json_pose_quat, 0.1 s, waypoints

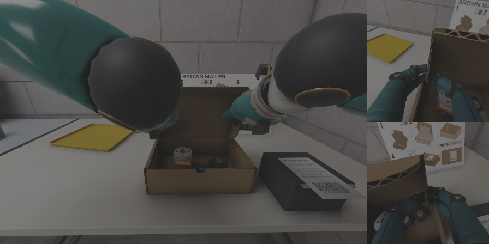R 524 -152 153, 83 -10 -55, -17 -98 -7, 0, tips 0 -8 144, 12 5 146, -12 6 145. L 524 60 151, 87 12 -48, 16 -98 6, 0, tips 0 7 145, 12 -6 146, -12 -8 146. Base. Camera 201 -2 275, 94 -2 -35, -2 -100 0
{"right": {"position": [0.524, -0.152, 0.153], "rotation": [0.010, 0.875, -0.091, 0.475], "gripper": 0.000, "thumb": [0.000, -0.008, 0.144], "index": [0.012, 0.005, 0.146], "middle": [-0.012, 0.006, 0.145]}, "left": {"position": [0.524, 0.060, 0.151], "rotation": [0.017, -0.855, -0.086, -0.511], "gripper": 0.000, "thumb": [0.000, 0.007, 0.145], "index": [0.012, -0.006, 0.146], "middle": [-0.012, -0.008, 0.146]}, "base": [0.000, 0.000, 0.000]}

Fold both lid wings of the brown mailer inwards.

{"right": {"position": [0.510, -0.151, 0.132], "rotation": [0.000, 0.817, -0.094, 0.569], "gripper": 0.001, "thumb": [0.000, 0.019, 0.127], "index": [0.012, -0.016, 0.134], "middle": [-0.012, -0.015, 0.134]}, "left": {"position": [0.510, 0.060, 0.129], "rotation": [0.006, -0.793, -0.090, -0.602], "thumb": [0.000, -0.021, 0.128], "index": [0.012, 0.015, 0.134], "middle": [-0.012, 0.019, 0.132]}, "base": [0.000, 0.000, 0.001]}
